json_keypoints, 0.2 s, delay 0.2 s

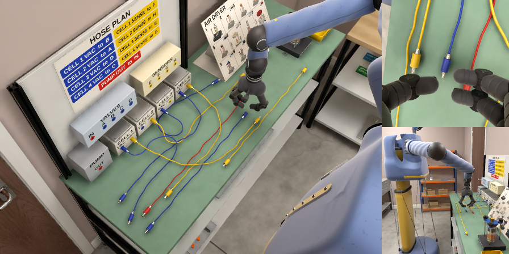R 607 -387 59, 0 0 -100, 95 31 0, 18, tips 0 -21 159, 15 20 160, -15 20 160. Base. Camera 115 464 1319, 39 -40 -83, -72 -70 0
{"arm": {"points": [606.9, -387.2, 178.9, 589.0, -392.9, 58.9, 625.1, -381.2, 58.9], "thumb": [0.0, -20.8, 158.8], "index": [15.2, 19.7, 160.1], "middle": [-15.2, 19.6, 160.1]}, "base": [0.0, 0.0, 0.000]}

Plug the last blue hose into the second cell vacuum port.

{"arm": {"points": [604.7, -366.4, 136.8, 587.1, -377.2, 16.8, 623.0, -356.8, 16.8], "thumb": [0.0, -22.5, 158.8], "index": [15.2, 21.5, 160.0], "middle": [-15.2, 21.4, 160.0]}}
